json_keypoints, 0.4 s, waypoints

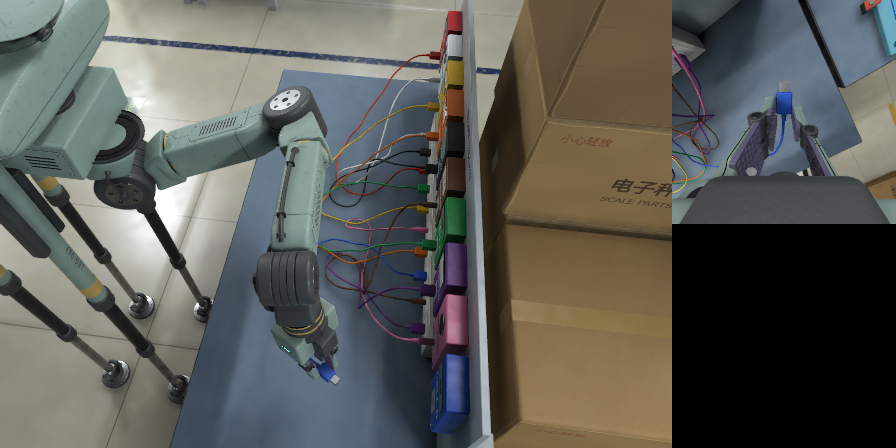R 655 -309 186, 14 -9 -99, -52 -85 1, 19. Base. Camera 718 -568 975, -7 56 -82, 99 13 0
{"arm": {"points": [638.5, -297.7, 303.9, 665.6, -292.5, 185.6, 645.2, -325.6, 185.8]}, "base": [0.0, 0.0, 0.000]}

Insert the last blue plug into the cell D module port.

{"arm": {"points": [700.4, -328.9, 326.4, 723.2, -324.4, 208.3, 718.2, -343.8, 208.3]}, "base": [0.1, 0.0, 0.000]}
